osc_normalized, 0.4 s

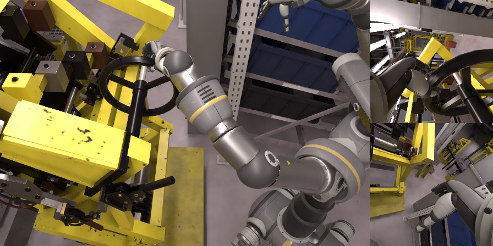R 431 29 1608, 0 0 -100, 100 0 0, 81, tips 13 -10 103, 18 89 104, 3 90 105, -11 90 102, -24 88 86. L 603 388 1553, 63 28 -73, -61 75 -24, 26, tips 13 -18 105, 18 -55 106, 3 -57 105, -11 -55 103, -23 -52 92. Camera 8 786 2166, 46 -41 -79, -68 -73 -1

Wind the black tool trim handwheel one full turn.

[0.000, 0.000, 0.000, 0.000, 0.000, 0.000, -1.00, 0.000, 0.000, 0.000, 0.000, 0.000, 0.000, 0.000, 0.000, 0.000, 0.000, 0.000, 0.000, 0.000, 0.000, 0.000, -0.037, -0.035, -0.019, 0.057, -0.050, -0.008, 0.86, 0.027, -0.243, -0.106, -0.006, 0.100, -0.051, 0.007, 0.074, -0.025, 0.005, 0.027, -0.011, 0.000, -0.010, 0.000]
